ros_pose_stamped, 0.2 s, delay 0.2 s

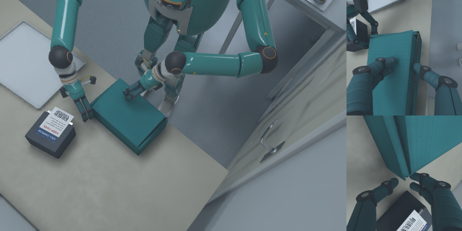R 689 -33 895, 25 48 -84, 37 75 54, 21, tips 0 -20 146, 12 18 147, -12 18 146. L 540 73 953, 28 -47 -84, -91 14 -39, 37, tips 0 26 145, 12 -24 146, -12 -31 147. Base. Camera 1045 324 1963, -44 -7 -89, -47 87 17
right_pose: {position: {x: 0.6887, y: -0.0334, z: 0.8953}, orientation: {x: 0.219, y: 0.934, z: 0.275, w: 0.070}}
right_gripper: {position: 0.0212}
right_thumb: {thumb_x: 0.0000, thumb_y: -0.0200, thumb_z: 0.1456}
right_index: {index_x: 0.0115, index_y: 0.0183, index_z: 0.1468}
right_middle: {middle_x: -0.0115, middle_y: 0.0183, middle_z: 0.1464}
left_pose: {position: {x: 0.5396, y: 0.0731, z: 0.9531}, orientation: {x: 0.593, y: -0.753, z: 0.283, w: 0.034}}
left_gripper: {position: 0.0369}
left_thumb: {thumb_x: 0.0000, thumb_y: 0.0264, thumb_z: 0.1447}
left_index: {index_x: 0.0115, index_y: -0.0244, index_z: 0.1460}
left_middle: {middle_x: -0.0115, middle_y: -0.0307, middle_z: 0.1465}
base: {forward: 0.0000, left: 0.0000, turn_left: 0.000}

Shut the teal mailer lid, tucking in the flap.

right_pose: {position: {x: 0.6890, y: -0.0332, z: 0.8953}, orientation: {x: 0.219, y: 0.934, z: 0.275, w: 0.070}}
right_gripper: {position: 0.0214}
right_thumb: {thumb_x: 0.0000, thumb_y: -0.0200, thumb_z: 0.1450}
right_index: {index_x: 0.0115, index_y: 0.0186, index_z: 0.1469}
right_middle: {middle_x: -0.0115, middle_y: 0.0186, middle_z: 0.1465}
left_pose: {position: {x: 0.5351, y: 0.0752, z: 0.9458}, orientation: {x: 0.588, y: -0.761, z: 0.271, w: 0.046}}
left_gripper: {position: 0.0482}
left_thumb: {thumb_x: 0.0000, thumb_y: 0.0324, thumb_z: 0.1457}
left_index: {index_x: 0.0115, index_y: -0.0324, index_z: 0.1467}
left_middle: {middle_x: -0.0115, middle_y: -0.0317, middle_z: 0.1465}
base: {forward: 0.0001, left: 0.0001, turn_left: 0.000}
